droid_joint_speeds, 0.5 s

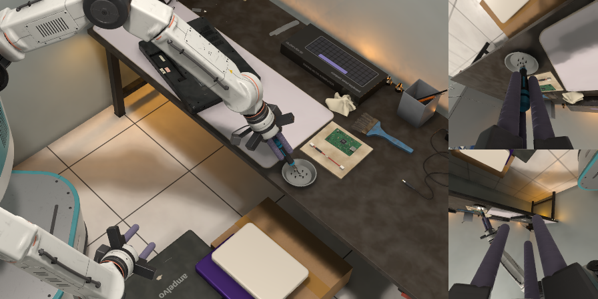R joints 157 27 -13 131 71 -52 -9, 472 -185 160, 22 79 -57, -70 -28 -66, 48. L joints 125 -2 8 76 -7 -21 46, 827 147 92, 50 -7 -86, -35 90 -27, 17. Torso joints 314. Camera 648 -1043 1582, 1 62 -78, 100 2 3

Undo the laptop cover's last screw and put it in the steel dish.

[0.00, 0.00, 0.00, 0.00, 0.00, 0.00, 0.00, 0.58, 0.07, 0.01, 0.00, 0.07, 0.00, 0.01, 0.00, 1.00, 0.000]
